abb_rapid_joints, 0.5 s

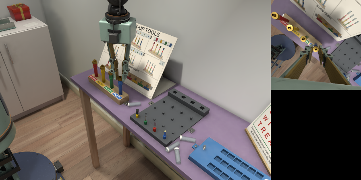R joints 32 34 123 0 23 -64, 560 -329 131, 0 0 -100, 54 -84 0, 23. Torso joints 146. Camera 74 -961 637, 54 59 -59, 74 -67 1
MoveAbsJ [31.8,33.6,123.3,-0.1,23.0,-64.4], vmax, fine, tool0;
g_MoveTo 23.1;
Set_torso [146.3];

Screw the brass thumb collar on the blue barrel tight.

MoveAbsJ [31.9,33.7,123.3,0.6,22.9,-18.2], vmax, fine, tool0;
g_MoveTo 0.4;
